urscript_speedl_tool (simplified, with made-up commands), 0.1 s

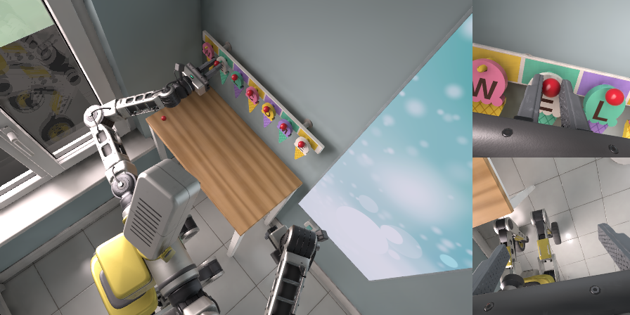R 198 891 121, 0 100 0, 54 0 -84, 110. L -5 867 784, 76 -14 64, 64 0 -76, 21. Base. Camera 1178, 7 90 43, 100 -8 0

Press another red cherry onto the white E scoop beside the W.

right: speedl(in_tool([0.000, 0.000, 0.000, 0.00, 0.00, 0.00]), a=5)
right: rq_move(0)
left: speedl(in_tool([-0.004, 0.001, 0.026, 0.00, 0.00, 0.00]), a=5)
left: rq_move(255)
set_base([0.000, 0.000, 0.00])
